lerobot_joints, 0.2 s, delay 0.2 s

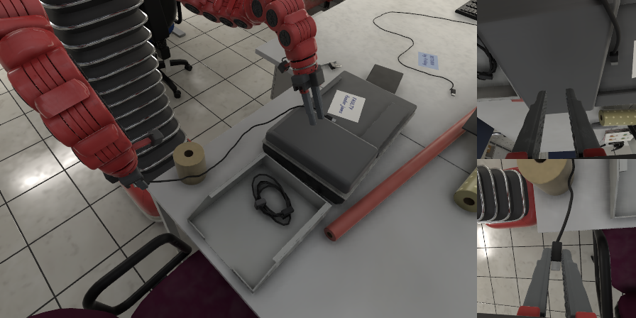R joints 60 35 -32 -8 24 -26 96, 563 -260 149, -22 18 -96, 95 -17 -25, 14. L joints -19 12 25 20 41 -29 10, 733 209 177, 53 -2 -85, 0 100 -2, 26. Torso joints 734. Camera 981 -352 730, -42 43 -80, 69 72 2
{"right_j1.pos": 59.8, "right_j2.pos": 34.6, "right_j3.pos": -32.1, "right_j4.pos": -7.8, "right_j5.pos": 23.6, "right_j6.pos": -26.3, "right_j7.pos": 96.0, "right_grip.pos": 18, "left_j1.pos": -18.8, "left_j2.pos": 11.8, "left_j3.pos": 24.9, "left_j4.pos": 20.1, "left_j5.pos": 40.8, "left_j6.pos": -29.0, "left_j7.pos": 9.5, "left_grip.pos": 33, "t1.pos": 734.1}

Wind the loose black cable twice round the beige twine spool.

{"right_j1.pos": 59.8, "right_j2.pos": 34.6, "right_j3.pos": -32.1, "right_j4.pos": -7.8, "right_j5.pos": 23.6, "right_j6.pos": -26.3, "right_j7.pos": 96.0, "right_grip.pos": 0, "left_j1.pos": -18.2, "left_j2.pos": 13.9, "left_j3.pos": 25.8, "left_j4.pos": 15.3, "left_j5.pos": 37.4, "left_j6.pos": -27.3, "left_j7.pos": 3.1, "left_grip.pos": 33, "t1.pos": 734.1}
